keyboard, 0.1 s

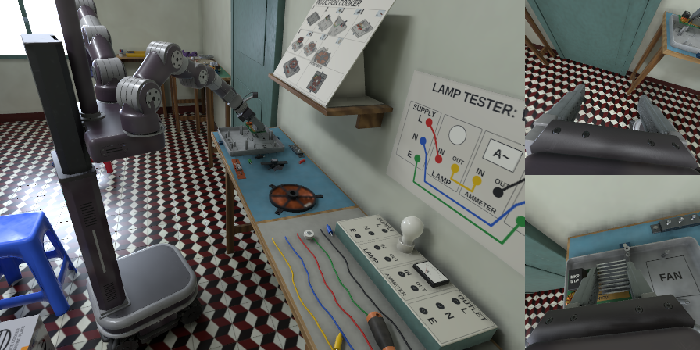R 10 531 1461, 67 71 23, 31 1 -95, 50. L -643 462 1598, 68 66 33, 43 2 -90, 94. Base. Camera 603, 2 49 87, 100 -5 0

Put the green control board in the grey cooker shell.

R> d1 f8 s1 x10
